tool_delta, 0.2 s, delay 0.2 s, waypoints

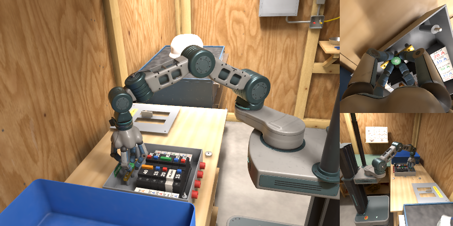R -183 636 816, 0 100 1, 99 0 -12, 28, tips 0 -23 157, 24 0 158, 0 24 158, -24 0 158. Base. Camera 704, -3 47 88, 100 6 0

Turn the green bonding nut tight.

R500500502500500512479t500510497i488500496m500488496r513500495 B500500500
